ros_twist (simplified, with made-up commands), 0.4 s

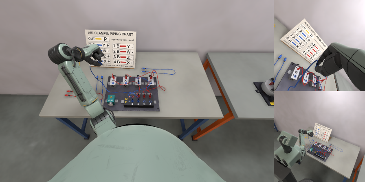R 659 229 296, 17 -31 -94, 96 -17 23, 0, tips 20 44 148, 21 70 151, 8 54 76, -13 52 68. Base. Head 0 56. Camera 101 1 811, 56 0 -83, 0 -100 0

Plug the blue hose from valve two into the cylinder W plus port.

twist: {linear: {x: 0.003, y: 0.075, z: -0.122}, angular: {x: 0.73, y: 0.02, z: -0.01}}
gripper: {position: 0.000}
thumb: {thumb_x: 0.000, thumb_y: 0.000, thumb_z: 0.000}
index: {index_x: 0.000, index_y: 0.000, index_z: 0.000}
middle: {middle_x: 0.000, middle_y: 0.000, middle_z: 0.000}
ring: {ring_x: 0.000, ring_y: 0.000, ring_z: 0.000}
cmd_vel: {linear: {x: 0.000, y: 0.000}, angular: {z: 0.000}}
head: {pan: 0.00, tilt: 0.00}
